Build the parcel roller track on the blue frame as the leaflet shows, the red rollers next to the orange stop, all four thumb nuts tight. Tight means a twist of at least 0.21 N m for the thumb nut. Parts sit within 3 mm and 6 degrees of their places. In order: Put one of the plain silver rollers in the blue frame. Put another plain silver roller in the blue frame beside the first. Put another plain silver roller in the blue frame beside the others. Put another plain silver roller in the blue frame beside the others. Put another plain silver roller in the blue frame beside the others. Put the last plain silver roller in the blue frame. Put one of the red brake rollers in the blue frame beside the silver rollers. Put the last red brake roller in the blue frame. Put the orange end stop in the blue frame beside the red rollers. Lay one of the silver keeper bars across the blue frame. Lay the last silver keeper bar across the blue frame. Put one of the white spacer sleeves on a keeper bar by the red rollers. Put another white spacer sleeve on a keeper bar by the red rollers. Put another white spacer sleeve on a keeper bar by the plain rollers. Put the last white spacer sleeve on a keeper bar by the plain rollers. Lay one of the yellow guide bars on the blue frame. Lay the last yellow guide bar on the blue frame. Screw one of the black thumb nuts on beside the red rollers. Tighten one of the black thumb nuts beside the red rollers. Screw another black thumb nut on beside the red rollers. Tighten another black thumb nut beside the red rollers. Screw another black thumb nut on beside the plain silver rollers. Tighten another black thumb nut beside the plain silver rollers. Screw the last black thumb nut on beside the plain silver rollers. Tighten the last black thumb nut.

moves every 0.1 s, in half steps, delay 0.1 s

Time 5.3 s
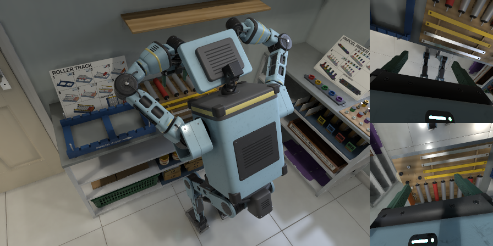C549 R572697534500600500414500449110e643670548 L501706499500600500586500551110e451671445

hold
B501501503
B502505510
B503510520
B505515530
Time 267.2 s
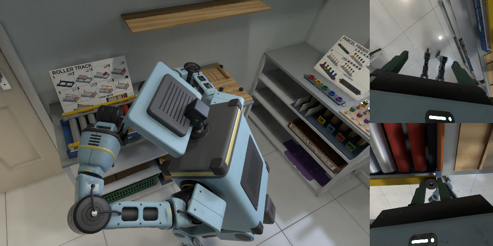C549 R469752473499600500591500541029e524709526 L449706385500600501531500595110e447670311

R502502501500612500500
R502502501500614500500e502496501
R500502500500606500500
R501502498500566500500
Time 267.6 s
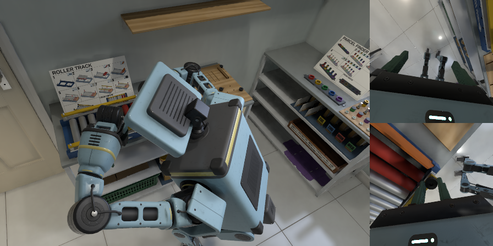C549 R469752473500600500590500456029e524709526 L449706385500600501531500595110e447670310

hold
hold
hold
R500500500500454500510
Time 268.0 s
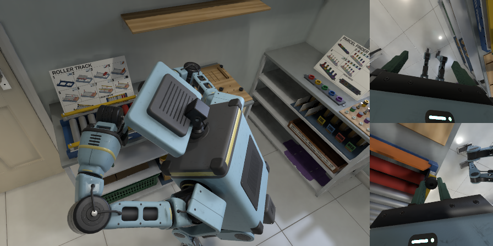C549 R469752473500600501589500455029e524709526 L449706385500600501531500595110e447670311

R500500500500408500507
R500500500500388500500e500498500
R500500500500386500500
R500500500500386500500
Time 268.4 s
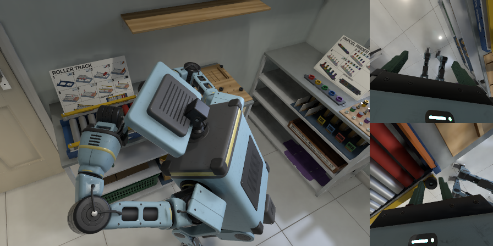C549 R469753472500600500594500534036e524709526 L449706385500600501531500595110e447670310

R500500500500386500500
R500500500500388500500e502498501
R500500500500388500500
R500500500500388500500
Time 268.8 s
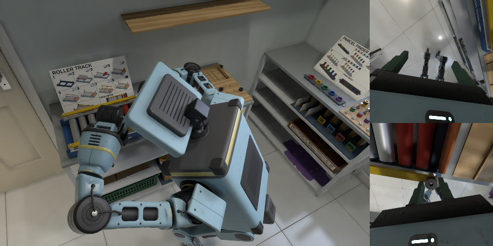C549 R469752472499600500547500588036e524709526 L449706385500600501531499595110e447670311

R500500500500388500500
R500500500500388500500
R500500500500388500500e500496500
R500500500500388500500
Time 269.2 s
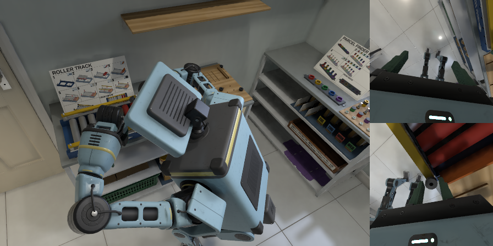C549 R469753472499600500466500594036e524710526 L449706385500600500531500595110e447670311

R500500500500388500500
R500500500500388500500
R500500500500388500500e502498501
R500500500500388500500
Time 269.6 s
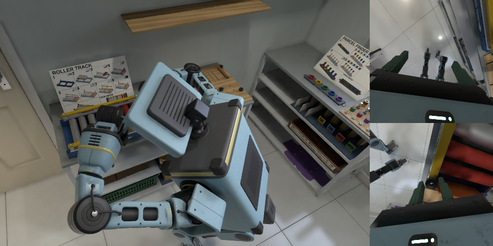C549 R469753472499600500408499539036e524710526 L449706385500600501531500595110e447670311

R500500500500388500500
R500502500501388498500
R500500500500388500500
R500500500500386500500e500496500
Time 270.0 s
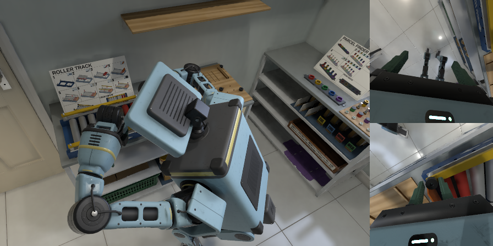C549 R469753472500600500409499458036e524711525 L449706385500600501531500595110e447670311

R500500500500388500500
R500500500500388500500
R500500500500388500500
R500500500500386500500
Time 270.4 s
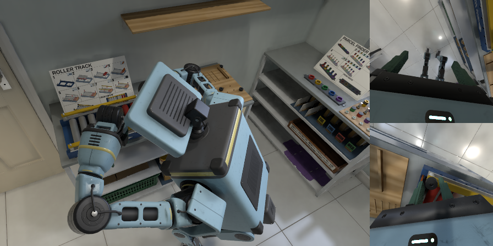C549 R469753473499600500470500404036e524711526 L449706385500600501531500595110e447670311

R500500500500388500500e500496500
R500500500500390500500
R500500500500396500500
R500500500500432500500
